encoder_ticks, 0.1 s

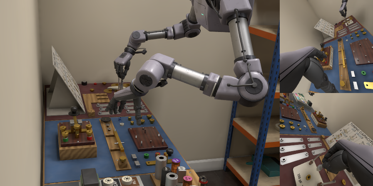R joints -13 49 97 80 -55 -55, 388 -432 132, 4 4 -100, 67 74 5, 0, tips 14 42 123, 21 53 125, 5 48 124, -12 42 56, -28 40 51. L joints -17 37 127 56 -68 -30, 368 289 210, 3 -4 -100, -64 77 -5, 96, tips 15 12 123, 26 -105 124, 5 -106 125, -16 -106 122, -40 -102 103. Torso joints 586. Base. Camera 399 1439 721, -6 -94 -34, -100 4 5
1900,2600,3156,2953,1427,1423,0,14,42,123,21,53,125,5,48,124,-12,42,56,-28,40,51,1857,2469,3489,2682,1276,1705,96,15,12,123,26,-105,124,5,-106,125,-16,-106,122,-40,-102,103,586,0,0,2048

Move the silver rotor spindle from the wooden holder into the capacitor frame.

1869,2624,3144,2994,1456,1389,0,16,54,119,20,46,122,5,43,121,-12,42,56,-28,40,51,1857,2467,3490,2680,1275,1704,96,15,12,123,26,-105,124,5,-106,125,-16,-106,122,-40,-102,103,586,0,0,2048
